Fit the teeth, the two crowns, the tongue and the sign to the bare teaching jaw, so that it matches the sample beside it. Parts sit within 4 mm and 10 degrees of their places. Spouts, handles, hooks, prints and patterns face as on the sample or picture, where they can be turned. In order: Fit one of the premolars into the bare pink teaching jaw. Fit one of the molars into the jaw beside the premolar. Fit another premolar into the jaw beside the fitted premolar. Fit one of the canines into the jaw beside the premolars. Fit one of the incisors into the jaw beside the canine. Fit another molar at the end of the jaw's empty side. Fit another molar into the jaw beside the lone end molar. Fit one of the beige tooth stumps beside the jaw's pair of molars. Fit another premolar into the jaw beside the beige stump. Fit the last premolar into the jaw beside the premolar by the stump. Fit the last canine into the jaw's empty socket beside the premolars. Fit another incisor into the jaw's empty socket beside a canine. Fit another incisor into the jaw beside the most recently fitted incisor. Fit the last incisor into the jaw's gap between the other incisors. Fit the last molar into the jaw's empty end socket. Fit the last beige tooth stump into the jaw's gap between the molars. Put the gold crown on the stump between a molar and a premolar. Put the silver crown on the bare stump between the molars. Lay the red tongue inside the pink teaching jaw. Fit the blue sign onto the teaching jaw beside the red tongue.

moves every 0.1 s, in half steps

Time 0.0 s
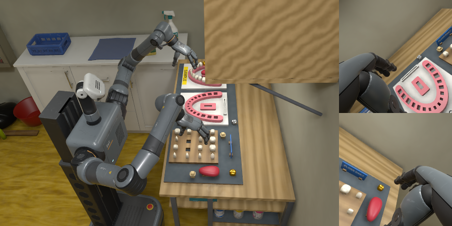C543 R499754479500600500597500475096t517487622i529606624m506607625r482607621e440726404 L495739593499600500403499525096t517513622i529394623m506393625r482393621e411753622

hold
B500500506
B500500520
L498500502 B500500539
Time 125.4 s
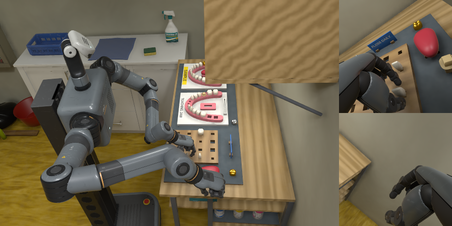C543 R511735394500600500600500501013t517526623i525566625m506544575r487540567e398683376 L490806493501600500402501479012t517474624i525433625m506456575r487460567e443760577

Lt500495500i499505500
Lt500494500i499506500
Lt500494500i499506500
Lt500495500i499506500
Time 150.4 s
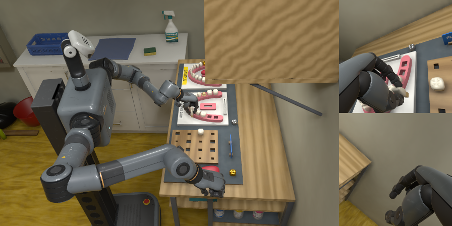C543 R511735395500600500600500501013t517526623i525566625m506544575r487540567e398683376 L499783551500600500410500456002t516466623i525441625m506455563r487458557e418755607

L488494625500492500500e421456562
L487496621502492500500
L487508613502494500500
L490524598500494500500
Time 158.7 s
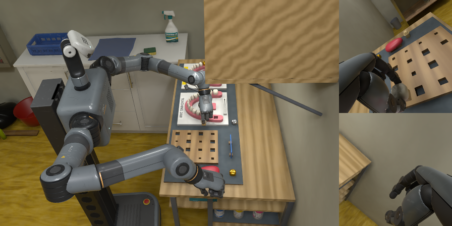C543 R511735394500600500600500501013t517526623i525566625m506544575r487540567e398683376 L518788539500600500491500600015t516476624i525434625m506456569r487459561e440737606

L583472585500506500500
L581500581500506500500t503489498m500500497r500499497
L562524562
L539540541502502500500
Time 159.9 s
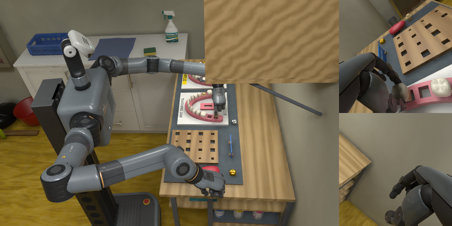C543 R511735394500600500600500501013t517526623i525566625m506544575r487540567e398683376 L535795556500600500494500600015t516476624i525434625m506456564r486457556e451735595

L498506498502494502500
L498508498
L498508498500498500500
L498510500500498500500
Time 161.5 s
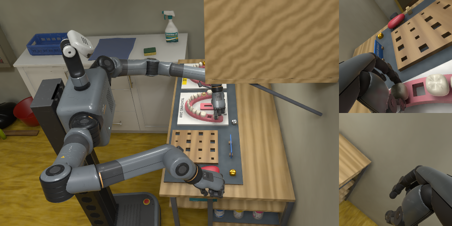C543 R511735394500600500600500501013t517526623i525566625m506544575r487540567e398683376 L534802556500600501490499600014t516476623i525434625m506455564r486457556e450738594

hold
L500510502
L500502502
L500500502
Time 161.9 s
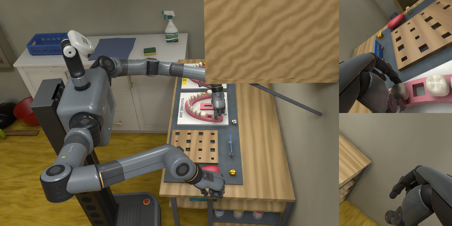C543 R511735394500600500600500501013t517526623i525566625m506544575r487540567e398683376 L534802556500600501490499600014t516476623i525434625m506455564r486457556e450738594

hold
hold
Lt503488498i499511497
L500500502t501496499i499504499
L500498502t500501500i500499500
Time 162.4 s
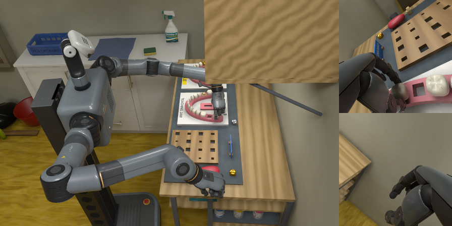C543 R511735394500600500600500501013t517526623i525566625m506544575r487540567e398683376 L534802556500600501490499600015t516476623i525434625m506455564r486457556e450738594

L500496502t500501500i500499500
L500484500t500502500i500499500
L500468498t500503500i500499500e499484515
L496442489t500505500i500494500m500500502r500501502e495474524
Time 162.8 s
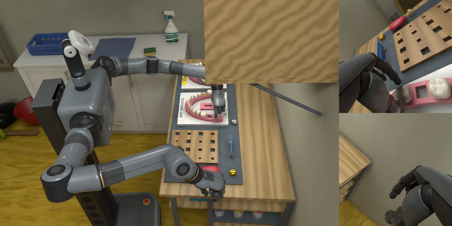C543 R511735394500600500600500501013t517526623i525566625m506544575r487540567e398683376 L534797556500600501490499600019t516479623i525432625m506455564r486458556e450737596

L486428470t501504500m500501505r500501505
L469446431500498500500m500502507r500501505
L455476395i500498500m500501507r500501505
L449494376498498500500m500500506r500501505
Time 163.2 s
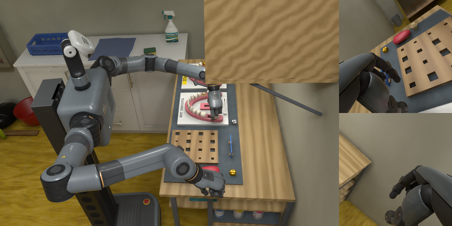C543 R511735395500600500600500501013t517526623i525566625m506544575r487540567e398683376 L527787539500600501489499599024t517482623i526426625m506457571r487459562e447735600

R500500498 L448502372498496500500r500501505
L447506374
L447506376498498500500m500500501
R500500502 L447504376498496500500m500500501e515518466
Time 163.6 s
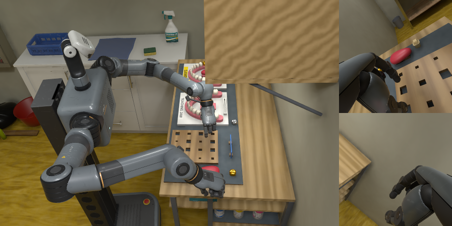C543 R511735394500600500600500501013t517526623i525566625m506544575r487540567e397683376 L515789510500600501487499599025t517482623i526426625m506456574r487460566e448740595

L447504376e518516459
L447506374498498500500
L447506376498496498500
L450506382
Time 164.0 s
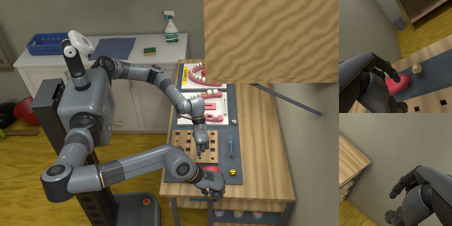C543 R511735394500600500600500501013t517526623i525566625m506544575r487540567e398683376 L504790483500600500484500599025t517482623i526426625m506456575r487460567e453744583

L453510391
L464522416500498500500
L475532442
L488532470
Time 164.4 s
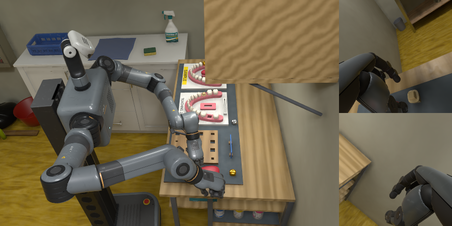C543 R511735394500600500600500501013t517526623i525566625m506544575r487540567e398683376 L497794467500600501483499599025t517482623i526426625m506456575r487460567e455749571

L496526491
L498514500
hold
hold
hold
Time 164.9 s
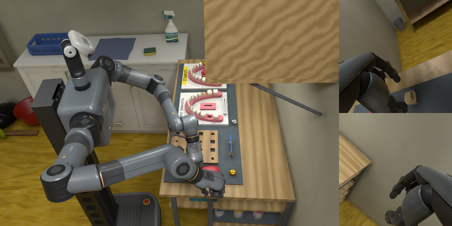C543 R511735395500600500600500501013t517526623i525566625m506544575r487540567e398683376 L496798466500600500483500599025t517482623i526426625m506456575r487460567e454750569

L500516500t500497500i500503500
L498532502t500495500i499505500
L496536503
L498532502t500496500i499505500
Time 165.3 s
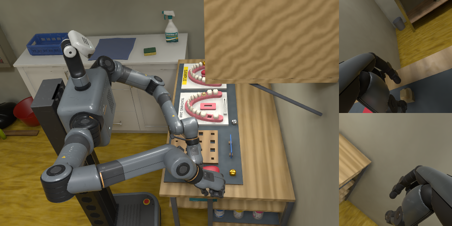C543 R511735395500600500600500501013t517526623i525566625m506544575r487540567e398683376 L496803466500600500483500599019t517478623i526430625m506456575r487460567e453752569

L500522500t500496500
L500510500i500503500
L500504500498498500500i500503499
Lt501494499i500508498m500500498r500500498
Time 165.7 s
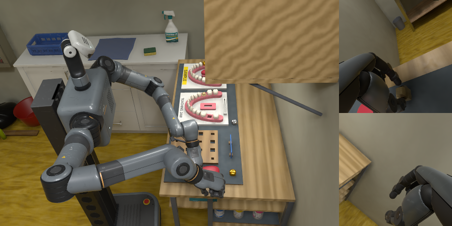C543 R511735394500600500600500501013t517526623i525566625m506544575r487540567e398683376 L496806466500600500482500598013t517475623i525434625m506456575r487460567e452753569

Lt500499500i500501500m500499500r500500501
Lt501495499i500505499m500500499r500500499
Lt500500501i500499501m500500501r500500501
Lt500497501i500502501
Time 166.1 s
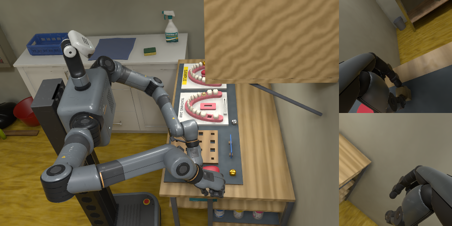C543 R511735395500600500600500501013t517526623i525566625m506544575r487540567e398683376 L496806466500600499482501598007t517471623i525439624m506456574r487460566e452753569

Li500502501
Lt500495500i500504500
Lt500494500i500506500
Lt500496499i500503499
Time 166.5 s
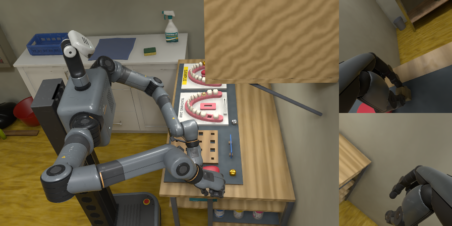C543 R511735394500600500600500501013t517526623i525566625m506544575r487540567e398683376 L496806466500600499482501598005t517469624i525439626m506456575r487460567e452753569

Lt500493497i499507497m500500498r500500498
Lt501489496i499511495m500500497r500500497
L500498500
L498484500m500500497r500500497
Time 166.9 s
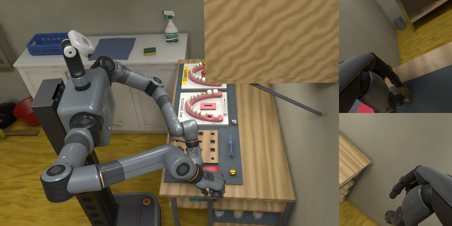C543 R511735394500600500600500501013t517526623i525566625m506544575r487540567e398683376 L496806466500600499482501598003t516468623i525441625m506456572r487460564e452753569

L500466502m500500497r500500497
L502440510t503490498m500500497
L507418525502502500500m500500497r500500497
L520422563500504500500
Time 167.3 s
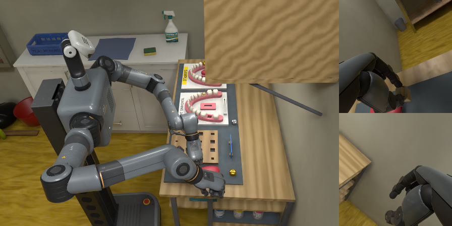C543 R511735394500600500600500501013t517526623i525566625m506544575r487540567e398683376 L497794468500600500483500598003t516468624i525441625m506456569r487460561e454749572

L532444604500504500500t503489497m500500497r500499497
L541470626500504500500
L542492632500506502500m500500497r500499498
L543500634500506502500
